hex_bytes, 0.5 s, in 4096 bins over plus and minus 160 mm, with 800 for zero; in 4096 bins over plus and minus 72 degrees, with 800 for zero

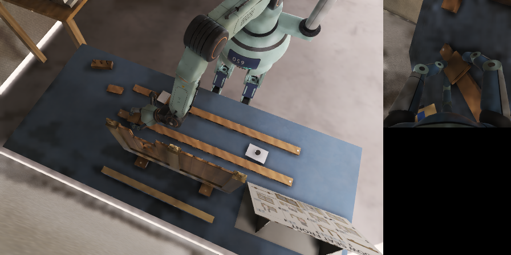R -237 986 468, -81 53 25, 50 85 -17, 44, tips 0 -8 147, 36 21 147, -35 19 147. Base. Camera 1026, 3 92 38, 100 -3 0

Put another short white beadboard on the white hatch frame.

8086C771978A8198DFCBA800800800800800800800800800800800800
